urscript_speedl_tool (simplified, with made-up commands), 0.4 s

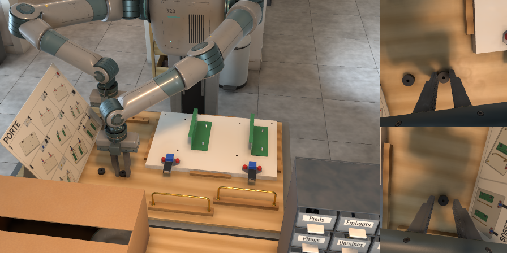R -287 1084 1267, 0 100 0, -99 0 11, 41. L -237 1109 1074, 1 100 0, 99 -1 -11, 25. Base. Camera 1935, -1 65 76, 100 1 0

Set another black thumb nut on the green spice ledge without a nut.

right: speedl(in_tool([0.000, 0.000, 0.000, 0.00, 0.00, 0.00]), a=5)
right: rq_move(173)
left: speedl(in_tool([0.000, 0.005, -0.025, 0.00, 0.00, 0.00]), a=5)
left: rq_move(255)
set_base([0.000, 0.000, 0.000])
